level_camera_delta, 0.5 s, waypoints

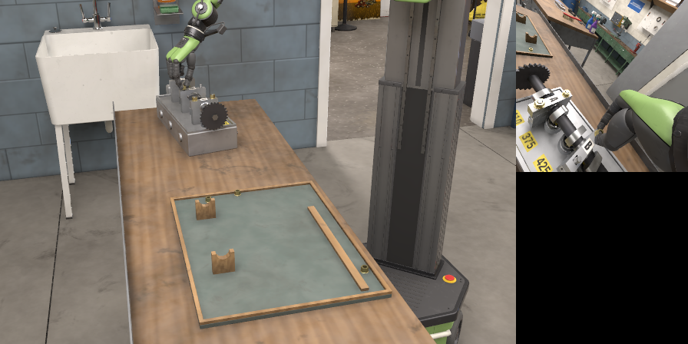R -230 543 1764, 0 100 -1, -73 -1 -68, 1, tips 13 36 124, 17 59 125, 7 44 70, -11 42 62. Base. Camera 1562, -1 43 90, 100 1 0

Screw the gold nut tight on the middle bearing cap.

R500500500500500500506t497497500i504504500m500500500r500500500 B500500500
